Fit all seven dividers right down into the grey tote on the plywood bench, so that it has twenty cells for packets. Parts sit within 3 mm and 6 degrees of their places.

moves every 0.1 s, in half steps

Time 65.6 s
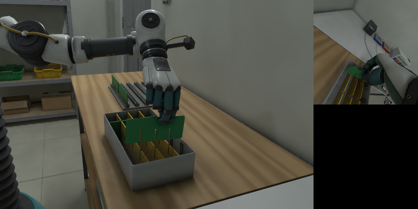C521 R502560383494600492534494406000t515540624i524553625m506554625r490543556l478542550e415524418

R496496501
hold
R494498502
R494502502500502500500
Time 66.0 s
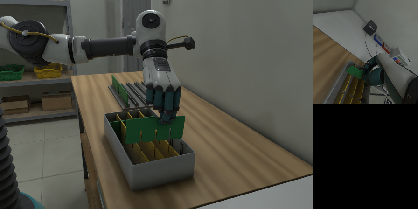C521 R503560383494600492534494406000t515540624i524553625m506554625r490543556l478542550e416524419

R494508502
R497510502
R497510502
R498508501
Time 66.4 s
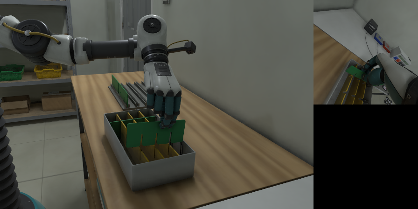C521 R503563384494600492533495406000t515540624i524553625m506554625r490543556l478542550e416524421

R496508501
R493506500502500496500
R489510498503500491500
R486512493506500487500
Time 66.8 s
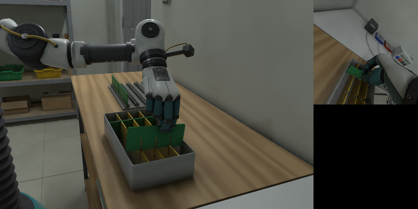C521 R503566383498600493533494406000t515540624i524552625m506554625r490543556l478542550e415526418

R485512495505500490500
hold
hold
hold
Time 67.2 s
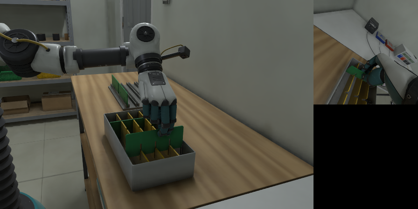C521 R502568383501600495533495406000t515540624i524552625m506554625r490543556l478542550e411529411

hold
hold
hold
hold
R496496501
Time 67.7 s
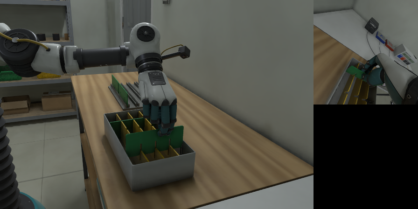C521 R502568383501600495533495406000t515540624i524552625m506554625r490543556l478542550e411529411

hold
hold
hold
R494506499
R493516500
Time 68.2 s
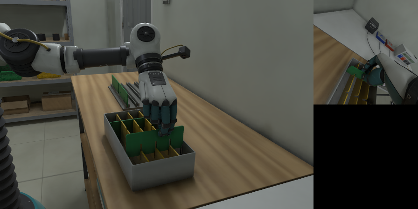C521 R502568383501600495533495406000t515540624i524552625m506554625r490543556l478542550e411529412

R493522500
R494522502
R496522501
R496522501
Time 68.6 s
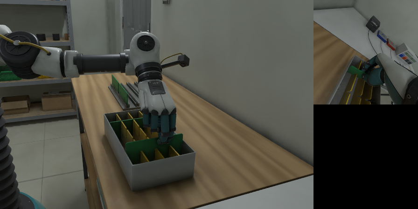C521 R502574383501600495533495406000t515540624i524552625m506554625r490543556l478542550e411531413

R494522499
R494520502
R494514502t503512496i498495498
R496508501
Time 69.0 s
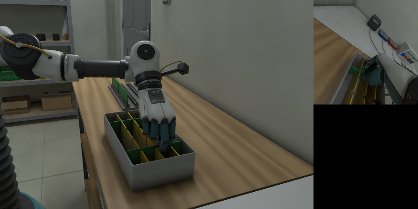C521 R502579383501600495533495406000t515540624i524553625m506554625r490543556l478542550e411532415

hold
hold
hold
hold
Rt501506498i500497499m500497498
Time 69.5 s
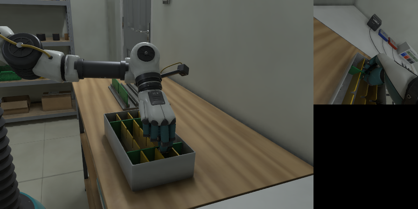C521 R502579383501600495533495406000t515540624i523553625m506554625r490543556l478542550e411532415

R494496502t500499500i500499500m500499500
R494494502t500498500i500502500m500502500
R494490502t500496500i500504500m500504500
R494476502t500494500i500508500m500507500r500499502l500499501
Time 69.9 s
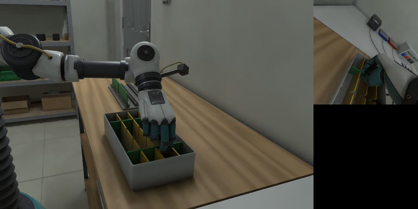C521 R502579383501600496533495406005t515537624i524556625m506557625r490543556l478542550e411532415

R493460504500498500500r500497503l501498505
R487444520500488500500r500498506l500499504
R480440542500480500500m500501500r500499504l501498504
R469456570500472500500l500499504
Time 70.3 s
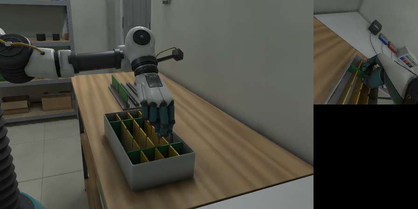C521 R500569389502600495541495409014t515532624i524561625m506561625r490541561l478539555e408532407

R463478596501468502500r500500502l501499504
R455496611501466502500r500500502l500501503
R456498612503468501500r500500502l501500502
R458498611504468502500r500500502
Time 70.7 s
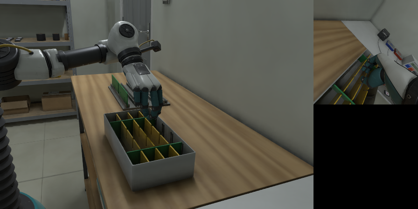C521 R492568411503600496561495421015t515532624i524561625m506561625r490541563l479539559e402534398

R459496613502468503500r500500502
R459498613502468503500r500500502
R459498613501468502500
R460498610501466502500
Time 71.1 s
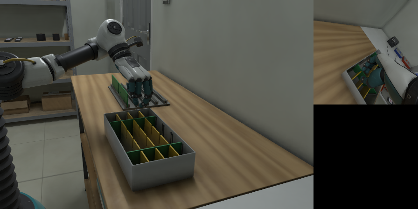C521 R484568433502600497577496437015t515532624i524561625m506561625r490540565l479539560e400543405

R460496610503468501500
R460496610503468501500
R460496610501468502500
R460498610501468502500
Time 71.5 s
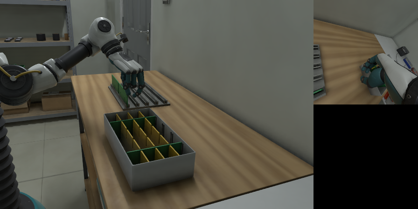C521 R476568456502600498590498456015t515532624i524561625m506561625r490540566l479539560e396554421

R460498610501468502500
R460498610501466502500
R460496610500466500500
R460496607500468500500
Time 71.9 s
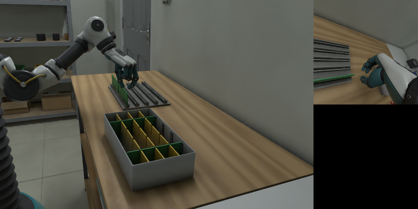C521 R469568478501600498597498478015t515532624i524561625m506561625r490540566l479539560e389561441

R459496608503468501500
R459498608503468501500
R459498608501468502500
R460496610500468500500
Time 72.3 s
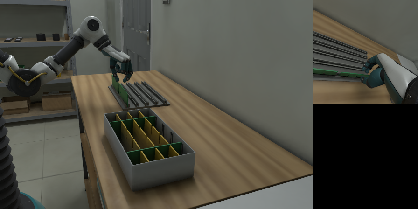C521 R461568500501600499600499500015t515532624i524561625m506561625r490540566l479539560e382563459

R458496611501468502500
R458498611503468501500
R460500607503468501500
R460506603500470500500
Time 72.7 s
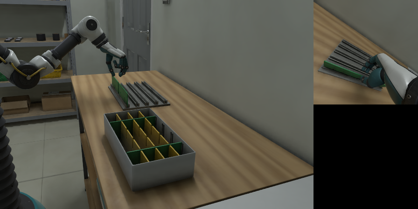C521 R453568522500600500597500522015t515532624i524561625m506561625r490540566l479539560e374560475

R462508599500474500500
R469512580502480499500
R478510558503486501500
R486506530
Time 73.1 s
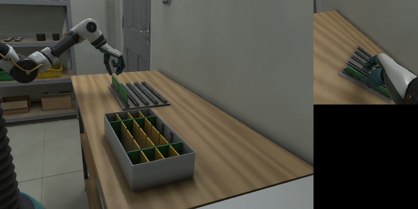C521 R448571537500600500594500535015t515532624i524561625m506561625r490540566l479539560e368557484

R493498512
hold
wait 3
R500498500
hold
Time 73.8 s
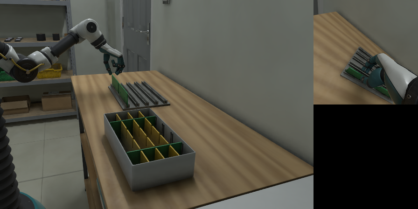C521 R447571538500600500594500535015t515532624i524561625m506561625r490540566l479539560e368556485

hold
hold
R499506498499498498500
R499516498
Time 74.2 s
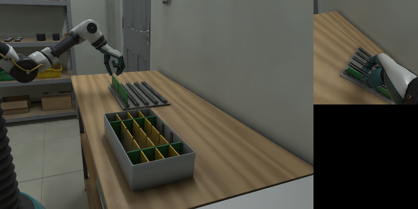C521 R448573538500600500593500536015t515532624i524561625m506561625r490540566l479539560e368556485

R499522498
R497520499t500505500i500495500m500495500
R497516499
R496512501i500495500m500495500
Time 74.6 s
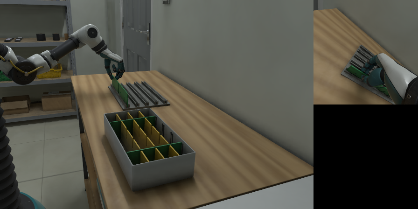C521 R448577538500600500593500536006t515536624i524557625m506557625r490540566l479539560e367558483

Rt500505500i500495500m500495500
Rt500504500i500495500m500495500
Rt500504500i500494500m500495500
Rt501503499i500498499m500499499
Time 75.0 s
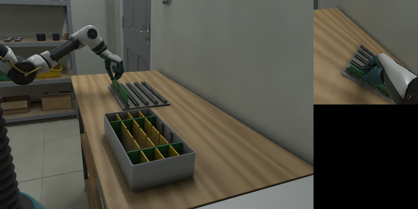C521 R448577538500600500593500536000t515538625i524553626m507553626r490540566l479539560e367558483

Rt501508497i499497498m499498498r500500499l500501499
R497494499t502513495i498496497m499496497r500500497l500500497
R497482499t501513495m499495497l501500497
R497466499i498494498m500494497r500500497l501500497
